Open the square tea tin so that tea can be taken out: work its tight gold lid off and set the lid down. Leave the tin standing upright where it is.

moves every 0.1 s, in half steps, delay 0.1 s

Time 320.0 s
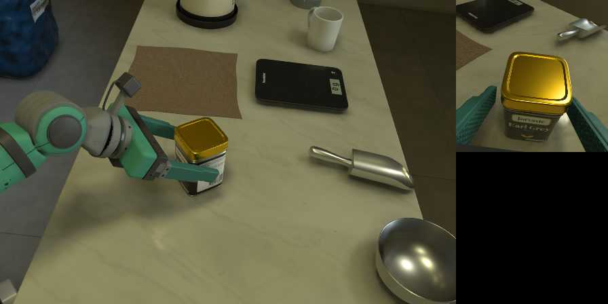C545 R499642389569558542552500415100e378615296

R510444505491500513500
R507454504493500511500
R505472503496500507500
hold
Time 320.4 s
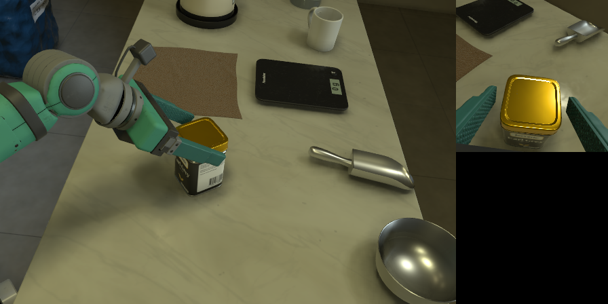C545 R501632390564566539552500415100e385601298

R500498500
R500500500500500500494
hold
R500500500500500500481
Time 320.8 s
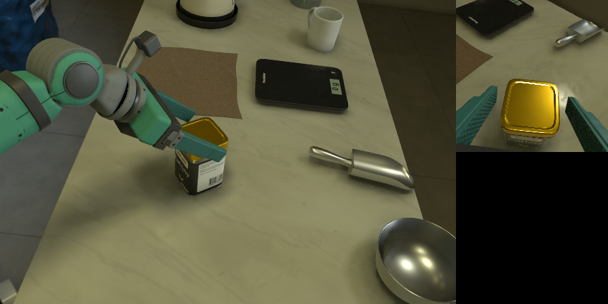C545 R501631390563567539552500415094e386600298

hold
hold
hold
R500498500
R500492500500500500490
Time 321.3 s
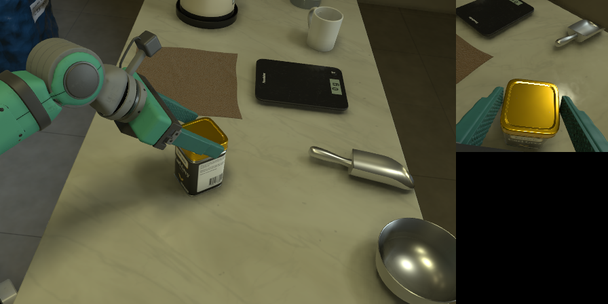C545 R501631390563568539552500415081e386600298

R500484500
R500472500
R500464500
R500460500
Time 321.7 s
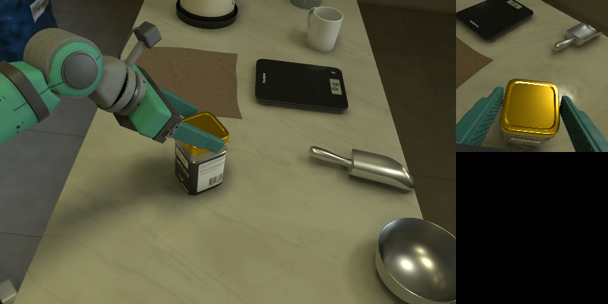C545 R501626390563567539552500415081e386598298

R500464500
R500476500
hold
hold
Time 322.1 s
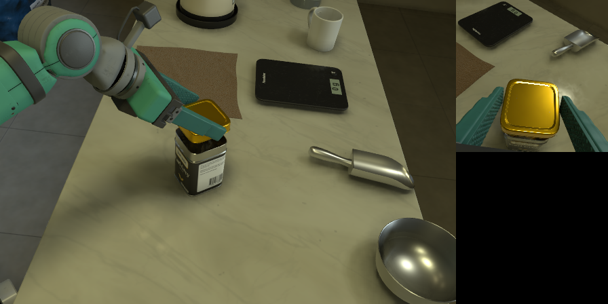C545 R501620390563568539552500415081e387593298

hold
R513498473
R528496446
R538494424
R544496416
